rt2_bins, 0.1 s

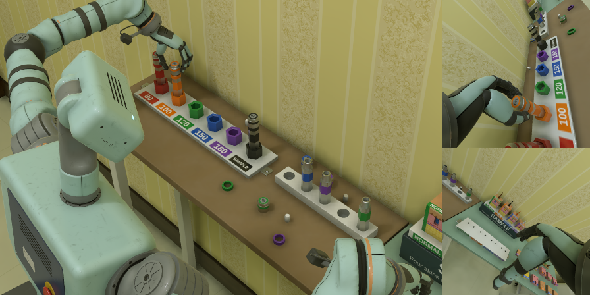R 316 -469 330, 0 0 -100, 100 0 0, 81, tips 13 -10 103, 18 89 104, 3 90 105. L 509 483 126, -1 0 -100, -76 65 1, 30, tips 13 -18 105, 20 -61 106, 5 -61 105. Base. Camera -212 -875 1237, 39 63 -67, 82 -57 -5

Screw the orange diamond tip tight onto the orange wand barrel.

0 129 128 128 128 128 128 0 128 128 128 128 128 128 128 128 128 128 128 128 129 128 171 158 128 128 128 128 128 128 128 128 128 128 128 128
